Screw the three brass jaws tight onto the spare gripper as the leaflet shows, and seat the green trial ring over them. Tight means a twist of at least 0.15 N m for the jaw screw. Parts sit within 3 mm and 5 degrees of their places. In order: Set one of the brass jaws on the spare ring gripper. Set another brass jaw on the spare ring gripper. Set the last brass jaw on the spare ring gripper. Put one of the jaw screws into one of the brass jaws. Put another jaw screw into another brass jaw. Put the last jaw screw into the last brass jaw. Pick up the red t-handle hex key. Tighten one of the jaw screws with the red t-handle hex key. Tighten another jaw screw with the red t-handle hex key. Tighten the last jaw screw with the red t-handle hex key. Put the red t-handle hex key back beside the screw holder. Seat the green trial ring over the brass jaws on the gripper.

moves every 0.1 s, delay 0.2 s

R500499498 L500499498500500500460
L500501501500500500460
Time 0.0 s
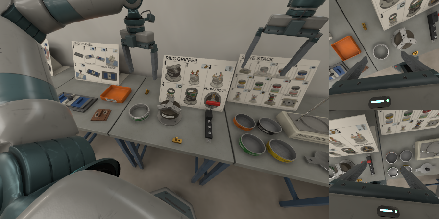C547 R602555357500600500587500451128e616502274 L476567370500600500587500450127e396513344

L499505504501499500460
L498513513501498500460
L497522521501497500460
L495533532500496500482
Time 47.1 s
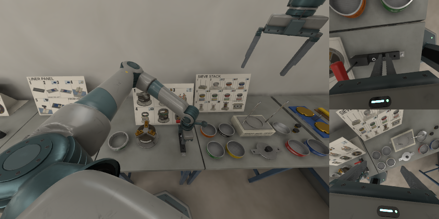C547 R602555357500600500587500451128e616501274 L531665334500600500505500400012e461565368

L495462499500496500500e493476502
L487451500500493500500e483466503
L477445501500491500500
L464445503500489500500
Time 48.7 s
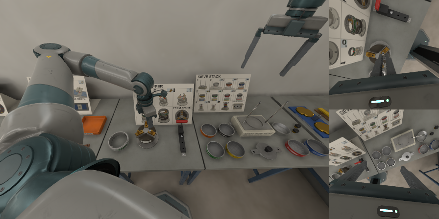C547 R602556357500600500587500451128e617502274 L474628340501600500546500411012e391545350

L486520500
L495512500
hold
L500501499
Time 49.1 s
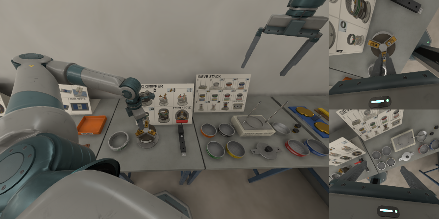C547 R603555358500600500587500451128e616502274 L467635340500600500551500414012e384549345

hold
hold
hold
hold
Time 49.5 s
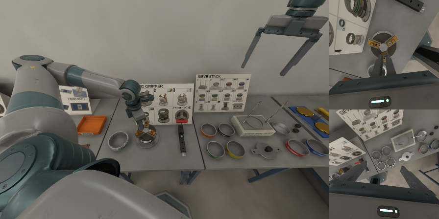C547 R603555357500600500587500451128e616502274 L467635340500600500551500414012e384549345

hold
L502498499
hold
hold
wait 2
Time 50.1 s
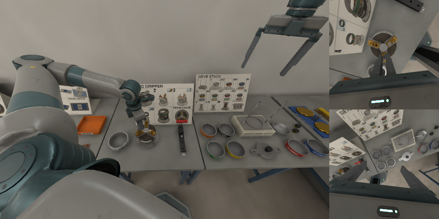C547 R603555357500600500587500451128e616502274 L467635340500600500551500414012e384549345

L501504498
L501508497
L500512497
L500512498
hold
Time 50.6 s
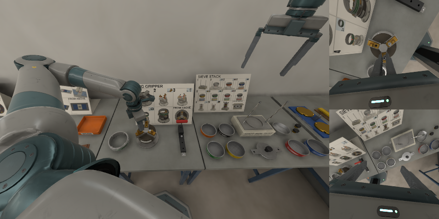C547 R603555357500600500587500451128e616502274 L467638340500600500551500414012e385550346

hold
hold
hold
L501504498
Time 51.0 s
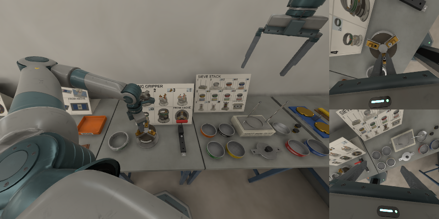C547 R603555357500600500587500451128e616502274 L467640340500600500551500414012e385551346

L500507498500499500513
L500507498
L500503499
L500495499
L501488499
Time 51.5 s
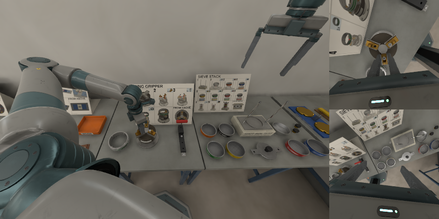C547 R603555357500600500587500451128e616502274 L467642340500600500552500414025e385552346

L502476498501498500500
L504467498501496500500
L512464499500493500500e511481507
L522468500500491500500e521481515
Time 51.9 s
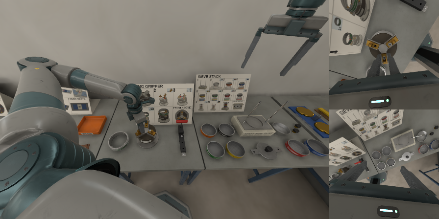C547 R603555357500600500587500451128e616502274 L467637340500600500553500415025e385550345

L538481500500488500500e542483528
L550495500500486500500
L560509501500484500500
L564520501500483500500
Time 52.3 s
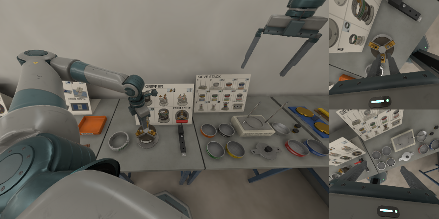C547 R603555358500600500587500451128e617502274 L475629341500600501562500421025e395545353

L564528500500482500500
L563533500500482499500e573515527
L561537500500482499500
L560539501500482499500
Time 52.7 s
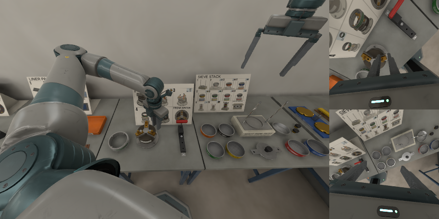C547 R602556357500600500587500451128e616502274 L497637341499600500577501436025e419547364

L559541500500482499500
L557542501501482499500
L550539500501484499500
L542535500501486499500
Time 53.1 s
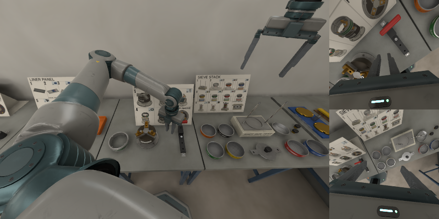C547 R602557357500600500587500451128e616502274 L516651342499600500588501453025e441557368

L530527500501490499500
L519520500501493499500e521515499
L510511500e510507500
L504505499500498499500
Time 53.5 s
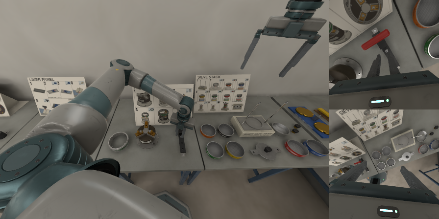C547 R602557357500600500587500451128e616502274 L527660342499600500594501465025e453564368

hold
hold
hold
hold
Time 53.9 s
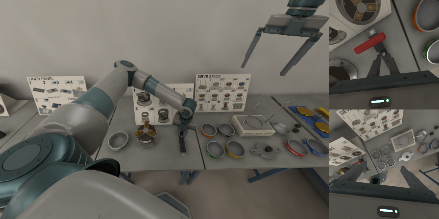C547 R602555357500600500587500451128e616501274 L529661342500600500594500467025e454564368

hold
L499499500
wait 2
L499499499
hold
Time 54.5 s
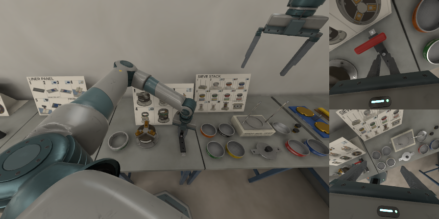C547 R602555357500600500587500451128e616501274 L529661342500600500594500467025e454564368

hold
L499504499
L499509499
L499512499
L500511499
hold
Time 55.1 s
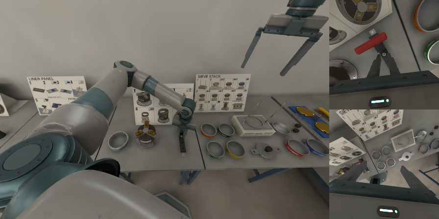C547 R602555357500600500587500451128e616501274 L529663342500600500595500467025e454565368

hold
hold
L500500498500500500475
hold
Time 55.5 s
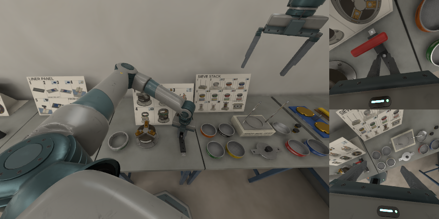C547 R602555357500600500587500451128e616501274 L529665342500600500594500467025e454567368

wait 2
L499499499
L499495499
L499488499
L498475499500499500500
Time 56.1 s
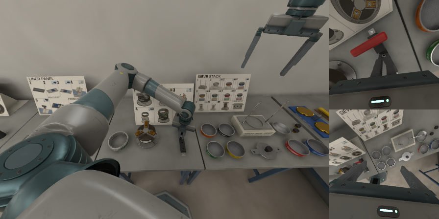C547 R602555357500600500587500451128e616501274 L529665342500600500594500467012e454567368

L494464500500497500500e492478502
L483454502501495500500e480471502
L471450503500493500500e466468501
L458451505500491500500e451469499
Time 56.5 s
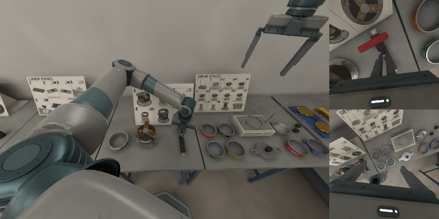C547 R602555357500600500587500451128e616501274 L527656342500600500595500470012e451561368

Re497505505 L449455506500490500500e442472495
L442461506500490500500e436477490
L438466507500490501500e430481486
L435471507499490501500e428486480
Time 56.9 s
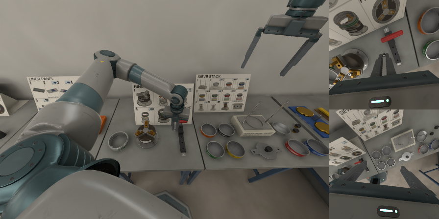C547 R602555357500600500587500451128e616501274 L510639345501600501598499481012e433551367

L434475507499490501500e427490476
L433481507500490501500e428493471
L434487508500490501500
L440497507500491501500
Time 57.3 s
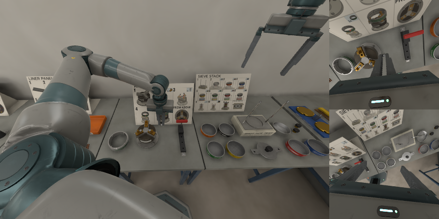C547 R602555357500600500587500451128e616502274 L491633347501600500600499491012e408547360

L451505505500492501500
L467510503500494501500
L482512501
L492509500
